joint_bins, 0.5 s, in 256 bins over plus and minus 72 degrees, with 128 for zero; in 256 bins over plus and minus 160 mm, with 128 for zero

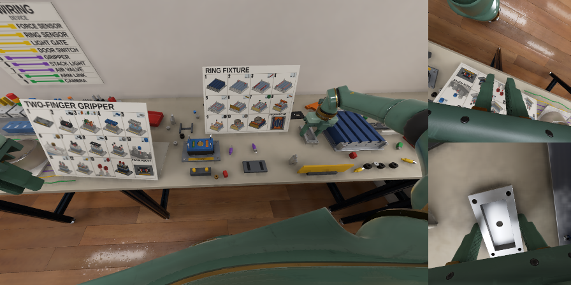R joints 72 64 -91 55 -109 79 -14, 457 -586 15, -1 -1 -100, -30 -95 1, 56. L joints 126 74 -99 137 152 -121 104, 306 293 294, 0 0 -100, 1 100 0, 19. Torso joints 371. Base. Camera 127 -19 550, 59 -15 -80, -25 -97 0

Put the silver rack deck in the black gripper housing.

147 139 126 145 117 149 116 106 128 128 128 128 128 128 128 44 128 128 128 128
